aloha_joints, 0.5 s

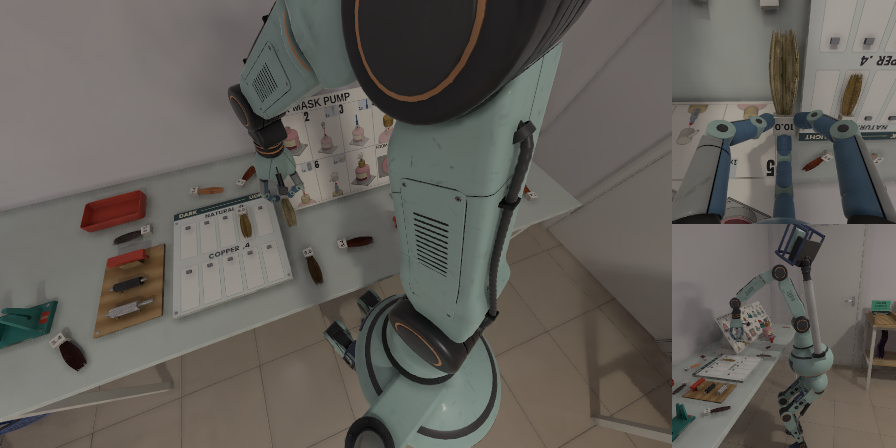R joints -2 7 111 0 49 -37, 415 18 122, 5 1 -100, 78 63 4, 20, tips 0 -20 145, 19 10 145, -11 7 143. Torso joints 215. Base. Camera 27 165 598, 39 -34 -86, -66 -75 0
[-0.038, 0.117, 1.942, 0.005, 0.860, -0.646, 0.14, 0.000, -0.020, 0.145, 0.019, 0.010, 0.145, -0.011, 0.007, 0.143, 0.215, 0.000, 0.000, 0.000]

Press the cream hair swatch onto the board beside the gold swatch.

[-0.124, 0.459, 1.599, 0.015, 0.975, -0.566, 0.04, 0.000, 0.000, 0.135, -0.002, -0.010, 0.129, 0.000, 0.000, 0.136, 0.215, 0.000, 0.000, 0.000]
